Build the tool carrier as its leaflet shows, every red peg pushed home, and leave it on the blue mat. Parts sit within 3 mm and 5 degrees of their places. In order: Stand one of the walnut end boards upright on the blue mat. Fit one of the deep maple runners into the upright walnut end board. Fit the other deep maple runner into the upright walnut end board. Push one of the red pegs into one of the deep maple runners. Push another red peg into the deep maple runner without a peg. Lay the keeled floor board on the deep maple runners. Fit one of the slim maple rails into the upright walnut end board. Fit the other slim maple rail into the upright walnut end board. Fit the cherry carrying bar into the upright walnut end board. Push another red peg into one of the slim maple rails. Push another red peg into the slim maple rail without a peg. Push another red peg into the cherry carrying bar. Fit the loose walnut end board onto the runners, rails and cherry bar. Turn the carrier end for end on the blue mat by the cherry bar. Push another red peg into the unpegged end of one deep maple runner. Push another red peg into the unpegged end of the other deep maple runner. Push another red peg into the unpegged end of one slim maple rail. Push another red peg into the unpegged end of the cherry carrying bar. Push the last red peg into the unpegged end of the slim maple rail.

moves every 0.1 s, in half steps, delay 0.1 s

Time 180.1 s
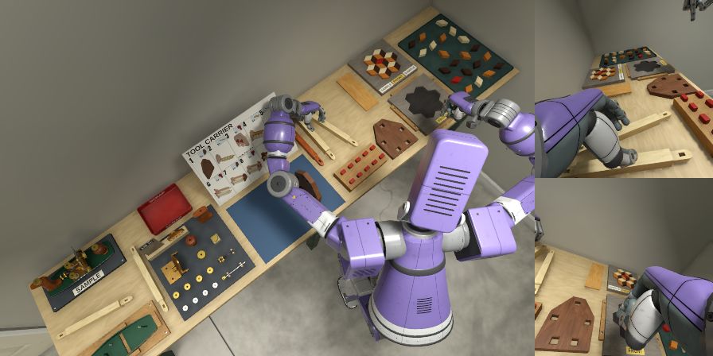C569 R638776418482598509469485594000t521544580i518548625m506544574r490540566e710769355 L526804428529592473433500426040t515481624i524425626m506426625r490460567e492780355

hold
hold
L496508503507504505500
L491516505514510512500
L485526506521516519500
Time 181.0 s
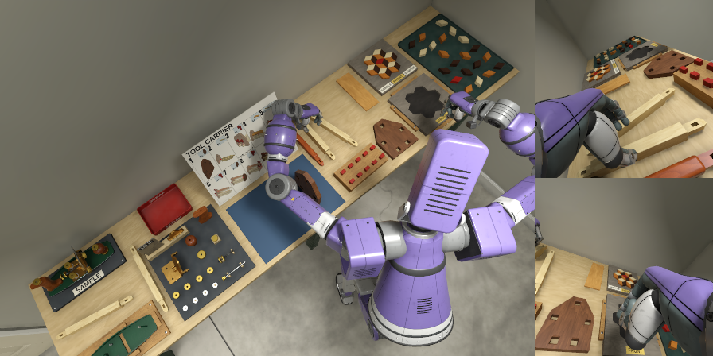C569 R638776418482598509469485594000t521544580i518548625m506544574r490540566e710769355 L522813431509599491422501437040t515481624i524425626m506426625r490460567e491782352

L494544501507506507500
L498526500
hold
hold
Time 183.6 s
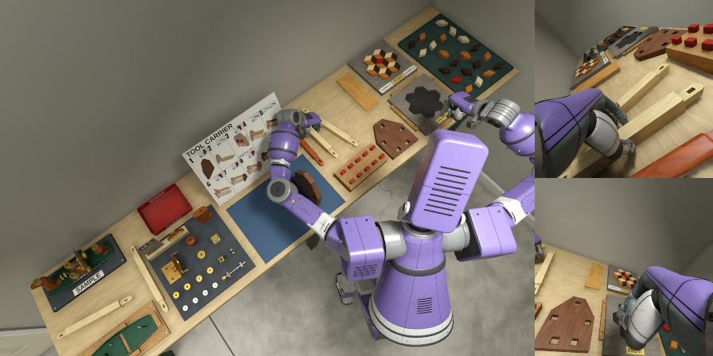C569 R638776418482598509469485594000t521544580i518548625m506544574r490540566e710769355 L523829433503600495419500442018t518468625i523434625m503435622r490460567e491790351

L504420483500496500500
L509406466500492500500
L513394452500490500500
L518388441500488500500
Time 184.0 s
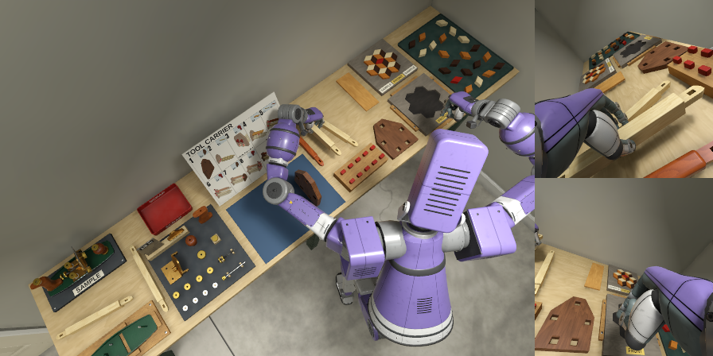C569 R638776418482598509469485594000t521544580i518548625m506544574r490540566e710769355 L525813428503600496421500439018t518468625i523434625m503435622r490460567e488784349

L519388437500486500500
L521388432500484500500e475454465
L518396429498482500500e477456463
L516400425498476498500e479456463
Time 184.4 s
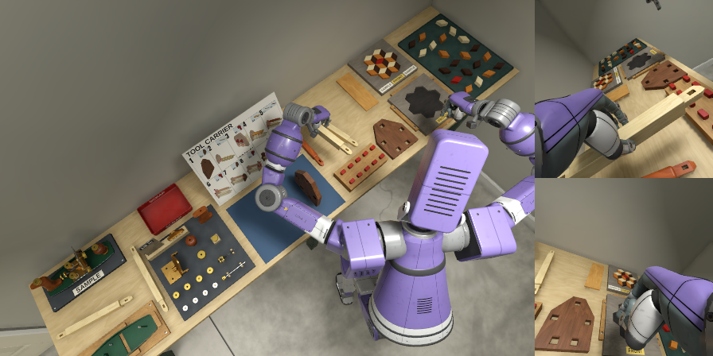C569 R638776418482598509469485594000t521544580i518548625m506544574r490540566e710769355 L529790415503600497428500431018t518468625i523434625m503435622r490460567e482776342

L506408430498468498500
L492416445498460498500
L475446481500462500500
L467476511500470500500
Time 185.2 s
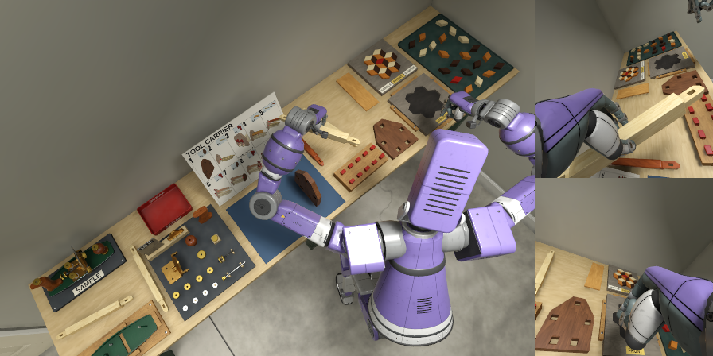C569 R638776418482598509469485594000t521544580i518548625m506544574r490540566e710769355 L525770404506600497456500410018t518468625i523434625m503435622r490460567e478766334

B500500501
L500500500 B498498508
B494494520
B490489536
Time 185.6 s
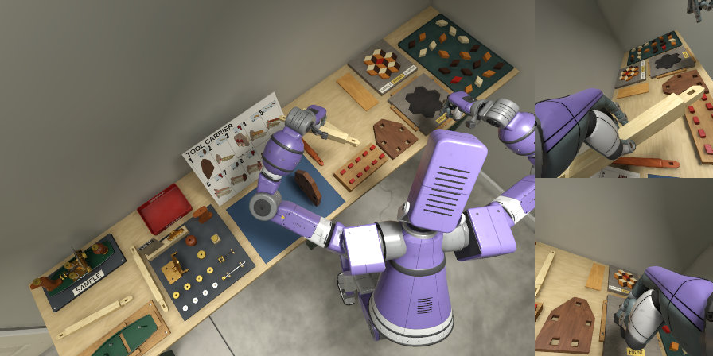C569 R637776418482598509469485594000t521544580i518548625m506544574r490540566e710769355 L524770404505600497456500410018t518468625i523434625m503435622r490460567e478766333

B487484550
B485481561
B483478570
B482477575
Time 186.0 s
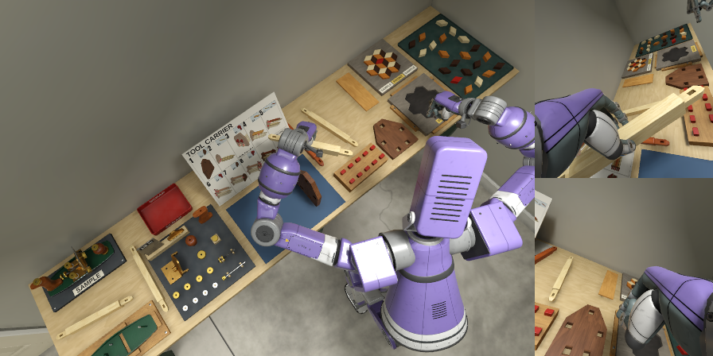C569 R624776418480598506454485588000t521544580i518548625m506544574r490540566e706769365 L514770386506600498471500404018t518468625i523434625m503435622r490460567e480766313

B481476577
B481477576
B482478571
B485481562
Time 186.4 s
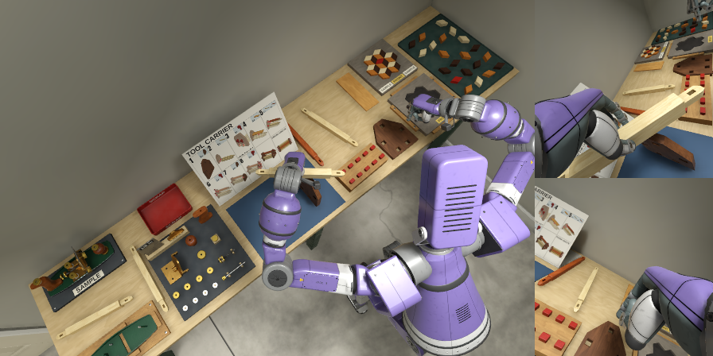C569 R606776414480598502436485576000t521544580i518548625m506544574r490540566e697769381 L506770359506600500492500400018t518468625i523434625m503435622r490460567e487766280

B487484551
B490488538
B494493524
hold
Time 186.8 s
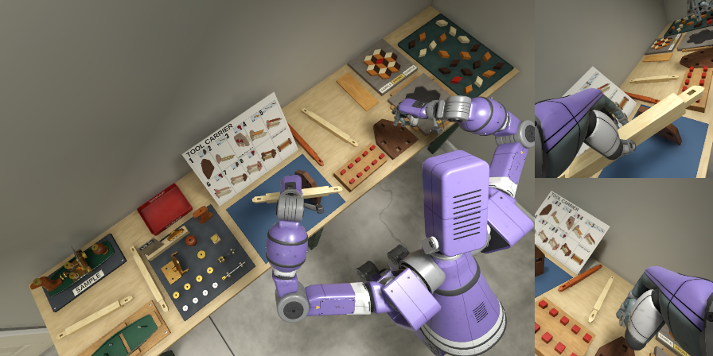C569 R595776410480598499426485566000t521544580i518548625m506544574r490540566e689769390 L504770341506600500506500400018t518468625i523434625m503435622r490460567e497766258

hold
hold
hold
hold
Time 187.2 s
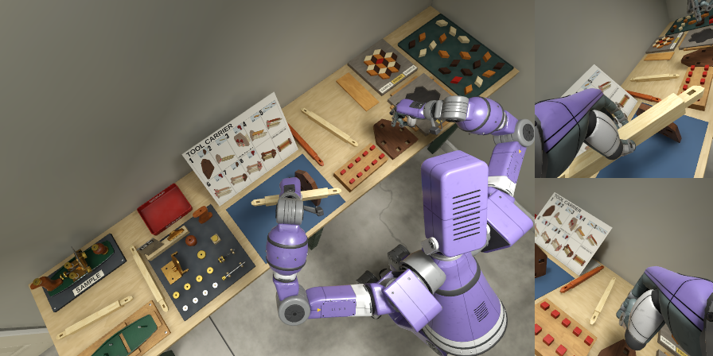C569 R594776409480598499426485566000t521544580i518548625m506544574r490540566e688769391 L503770340506600500507500400018t518468625i523434625m503435622r490460567e498766256

hold
hold
R480502489500494502500 L479500491500498500500
R456504476502488502500 L457500484500492500500
R428508460505482503500 L443500480500474500500
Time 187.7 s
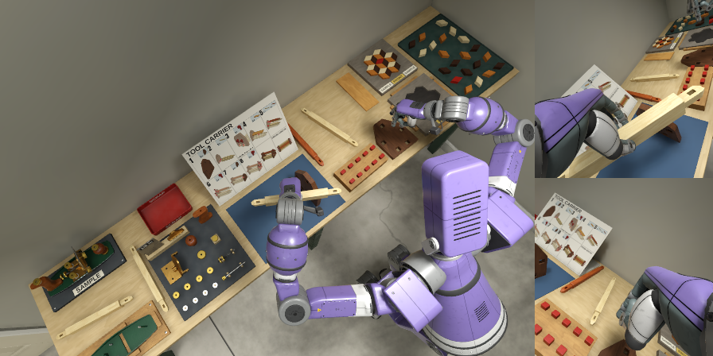C569 R594776409479598499426485565000t521544580i518548625m506544574r490540566e687769392 L503770340506600500507500400018t518468625i523434625m503435622r490460567e499766256

R410510448505478505500 L443500480500456500500
R399512442505474507500 L449502481500444500500
R395512440505474507500e418504524 L455512482500442500500
R393512440503474508500e414500518 L468552488500458500500
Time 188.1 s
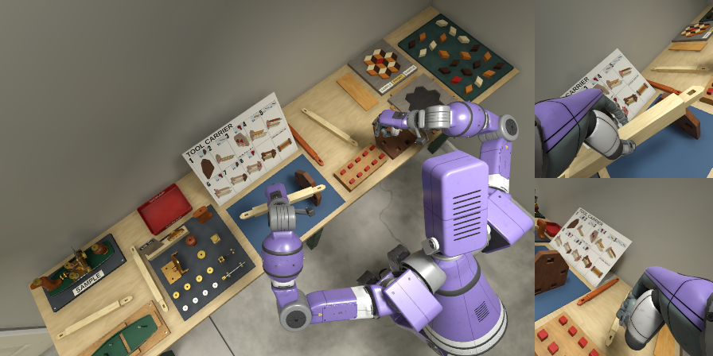C569 R576778399476597498417481552000t521544580i518548625m506544574r490540566e674770397 L491770336506600502534500406018t517468625i523434625m503435622r490460567e499766252

R393512440503472508500 L483594492500476500500
R393512440505472507500 L494620497
R395514440505474507500 L498622498
R394512438505474507500 L500624500500500500500e511524460
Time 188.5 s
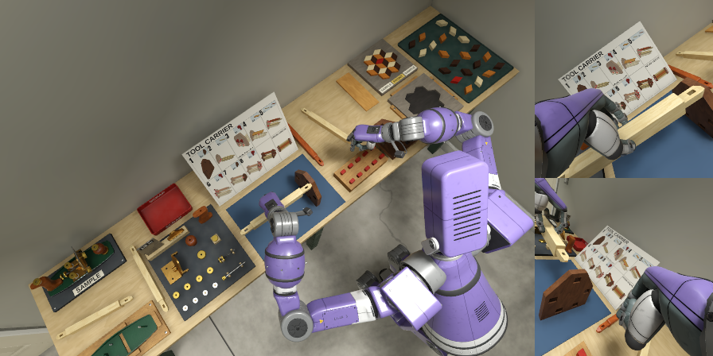C569 R553780387472596496409475534000t521544580i518548625m506544574r490540566e655771400 L486787334505600503553500415018t517468625i523434625m503435622r490460567e500771244

R395512440505472507500 L500622500
R399510444505474507500e413502484 L500616500
R404512447505476507500 L502610500
R423508456503480508500 L502588500
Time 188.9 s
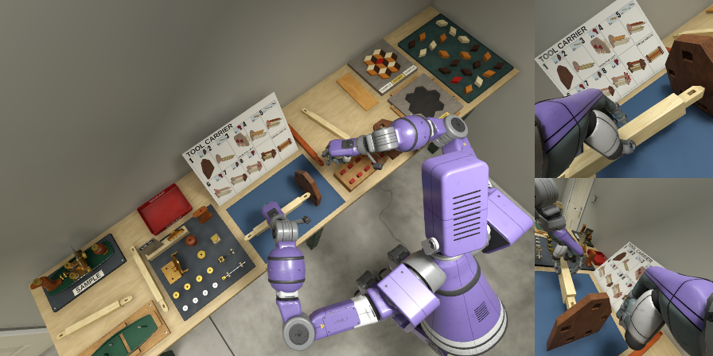C569 R531783374470595494406471515000t521544580i518548625m506544574r490540566e635773398 L486812334506600503553499415018t517468625i523434625m503435622r490460567e502776238

R447508469503486506500 L502562498
R474502486 L500530500
R491500495500498502500
hold
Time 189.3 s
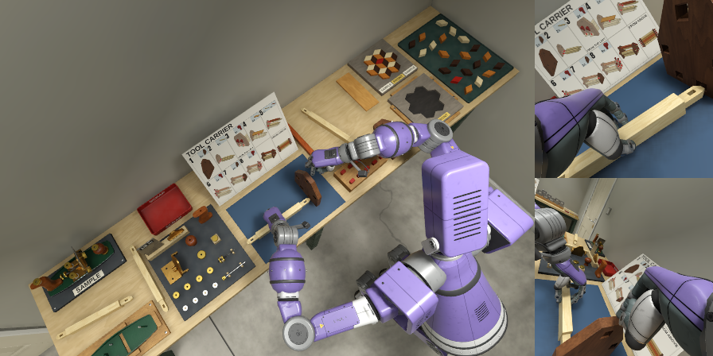C569 R519784367467594492406467505000t521544580i518548625m506544574r490540566e624773394 L486826334506600503553500415018t517468625i523434625m503435622r490460567e503779236

hold
hold
L500500500
R496508501
R490522499
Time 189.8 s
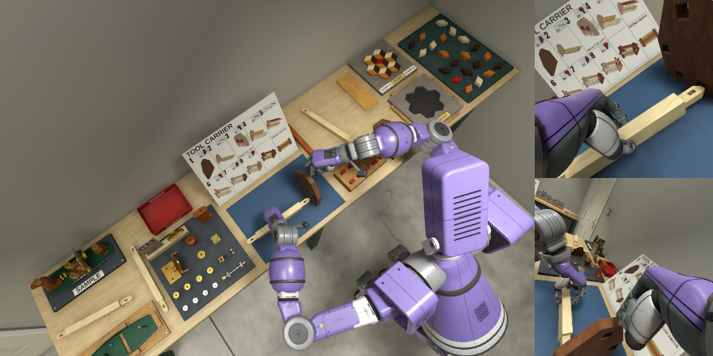C569 R519784367467594492406467505000t521544580i518548625m506544574r490540566e624774394 L486826334506600503553500415018t517468625i523434625m503435622r490460567e503779236

R486530498
R488530498
R492528499 L500502502500500498500
R498524500 L497510506499498496500
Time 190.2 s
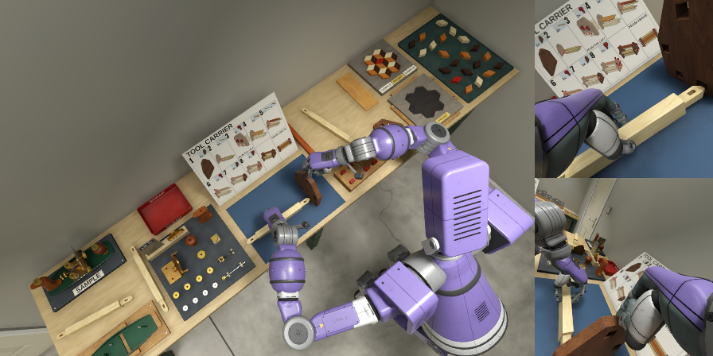C569 R516789367467594492406467505000t521544580i518548625m506544574r490540566e623777394 L486826334506600503553500415018t517468625i523434625m503435622r490460567e503779236

R500516500 L497514510499498494500
L502510512499498494500
L508504513
L510502511
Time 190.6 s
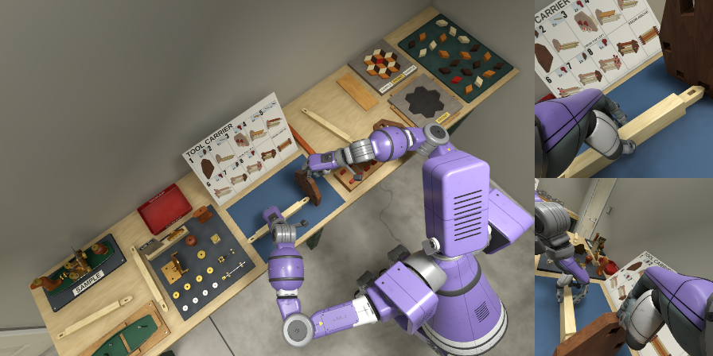C569 R516791367466594492406466505000t521544580i517548625m506544574r490540566e623778394 L486828336509600503554497416018t517468625i523434625m503435622r490460567e502780239

L509500507
Ri499499500
hold
hold
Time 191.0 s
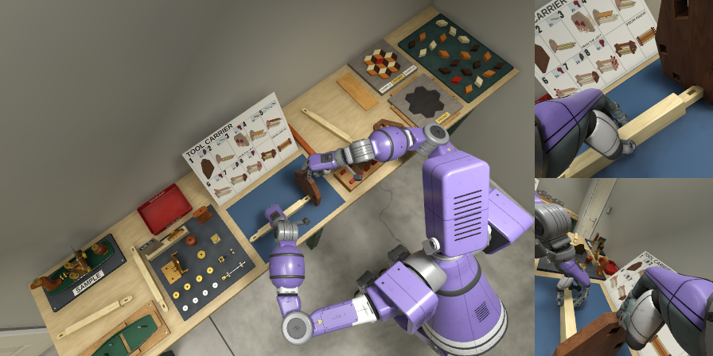C569 R516791367466594492406466505000t521544580i517548625m506544574r490540566e623778394 L488829337509600502554497416018t517468625i523434625m503435622r490460567e502781240

hold
hold
Ri499501500 L498500502
hold
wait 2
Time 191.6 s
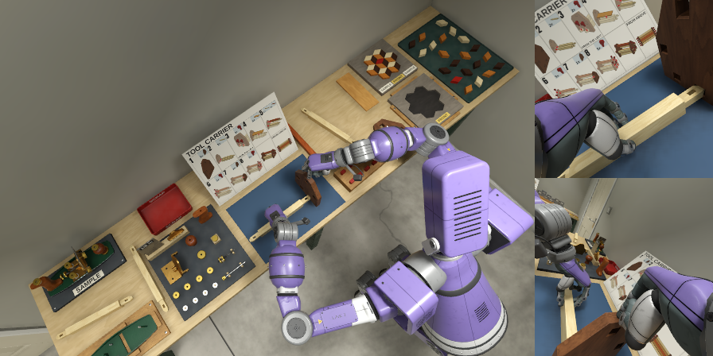C569 R516791367466594492406466505000t521544580i517547624m506544574r490540566e623778394 L488829337509600503554497416018t517468625i523434625m503435622r490460567e502781240

L505500505
L512500510
L518500514
L520500515
L522500515
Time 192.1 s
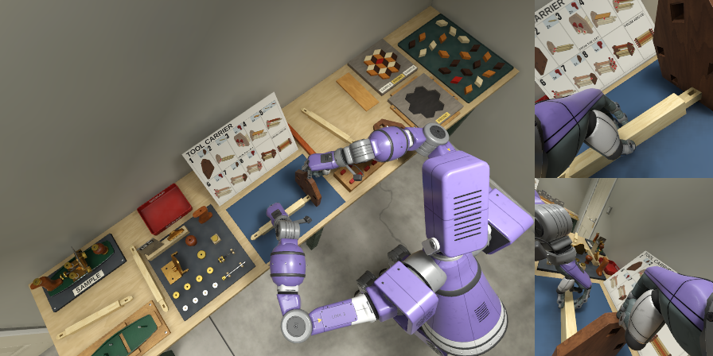C569 R516791367466594492406466505000t521544580i517547624m506544574r490540566e623778394 L490829339509600503554497416018t517468625i523434625m503435622r490460567e501781241

L523500517
L523500517
L518500516
L512500510
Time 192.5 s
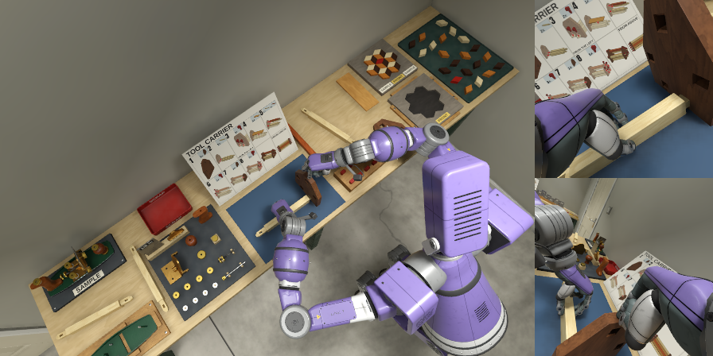C569 R516791367466594492406466505000t521544580i517546624m506544574r490540566e623778394 L495829342509600503554497416018t517468625i523434625m503435622r490460567e501782245

Ri499503501
hold
Ri499504501
Lt500478492i499510497m501509496
Ri499504501 Lt500492498i500503499m500503499
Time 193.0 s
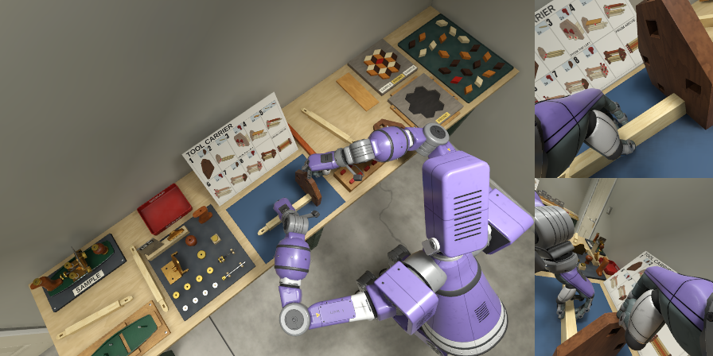C569 R516791367466594492406466505000t521544580i517547624m506544574r490540566e623778394 L496829343509600503554497416018t517468625i523434625m503435622r490460567e500783246

Ri499505501 Lt500501500i500499500m500499500
Lt500501500i500499500
Ri499505501 Lt500501500i500498500m500499500
Ri499506501 Lt500502500i500498500m500498500
Lt500507499i500494500m500493500
Lt499510499m501492501
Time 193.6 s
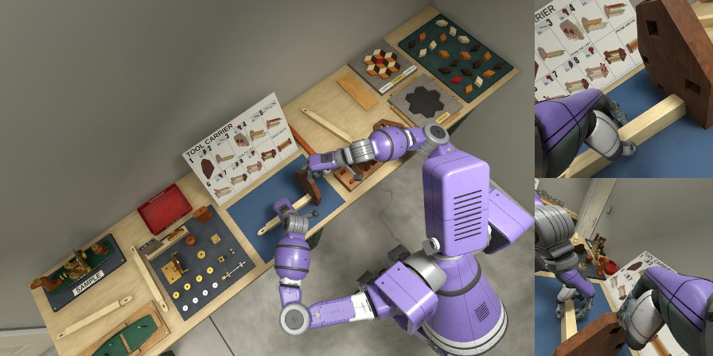C569 R516791367466594492406466505000t521544580i517548624m506544574r490540566e623778394 L496829343509600503554497416023t517471625i523431625m503433623r490460567e500783246

Lt498507499i500497500m502494502
Ri499506501 Li500501500m502498502
R498508502 Lt499500500m502501501
R498496502i498507501 Lm501503501
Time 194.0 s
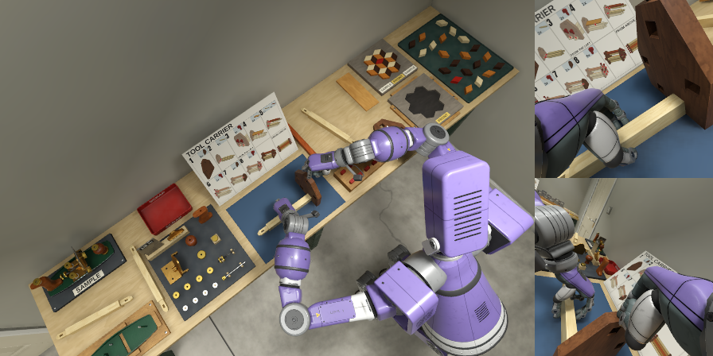C569 R516791367466594492406466505000t521544580i517548625m506544574r490540566e623778394 L496829343509600503554497416038t516479624i523427625m505425624r490460567e500783246

R498482500 L500498500
R500468500 L500478500
R502464500i500499500 L500452500i500499500
R500476500i500498499 L500440500
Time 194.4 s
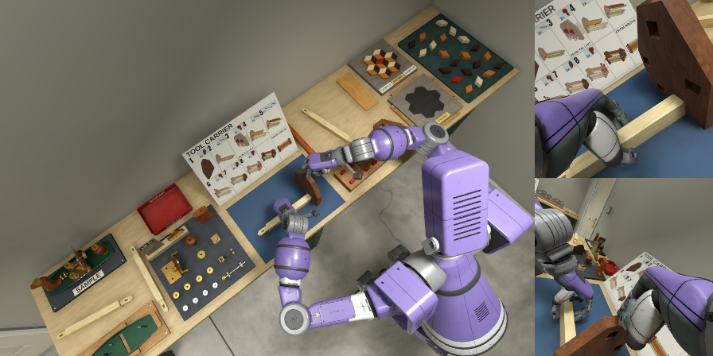C569 R516788367467594492406467505000t521544580i517551625m506544574r490540566e622776393 L496827343509600503554497416036t515479624i523428625m506428625r490460567e500783246

Ri500498499 L500444500
L500464500
Ri500498500
Ri500497499
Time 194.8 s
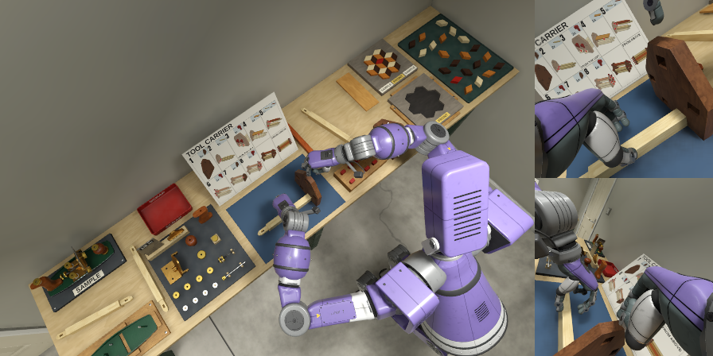C569 R516785367467594492406467505000t521544580i517548624m506544574r490540566e621775393 L496817343509600503554497416036t515479624i523427625m506428625r490460567e500780247

Ri500499500
R504500497i500501501 L498498498t500502500i500498500m500498500
R512496488499502496500e506486503 L485490492
R523494475497504492500 L469478480e503486479
